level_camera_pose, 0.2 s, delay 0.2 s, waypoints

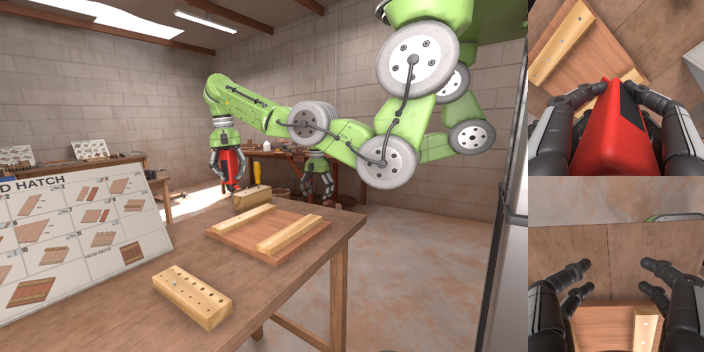R 200 291 939, 0 100 0, 74 0 -67, 63, tips 19 -39 146, 18 40 146, -18 39 146, -18 -39 146. L -113 153 729, 4 100 3, -99 4 -10, 17, tips 22 15 144, 18 -18 145, -18 -16 145, -18 18 145. Base. Camera 364, -1 21 98, 100 6 0
R550573485500600500574500433063t500500500i500500500m500500500r500500500 L472538432504600503401504490017t500500500i500500500m500500500r500500500 B500500500

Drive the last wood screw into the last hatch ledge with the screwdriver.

R550573485500600499574499433064m500501500r500499500 L462538410504600502400505491002t496470483i499544472m499542471r499458473
